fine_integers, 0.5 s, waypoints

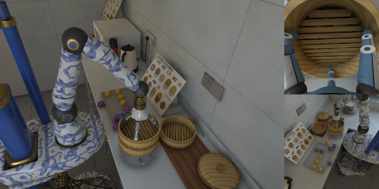R 390 -92 196, 0 1 -100, 52 85 1, 142, tips 0 -94 138, 80 44 144, -79 44 144. Base. Camera 121 -741 968, 31 72 -62, 93 -37 3
38962,-9165,19558,8532,30218,178,14210,0,-9433,13804,7951,4437,14373,-7888,4433,14408,0,0,0

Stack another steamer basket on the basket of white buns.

39017,-9180,18603,8519,30156,261,14210,0,-10065,13512,8049,4788,13701,-8110,4627,13699,14,-6,3
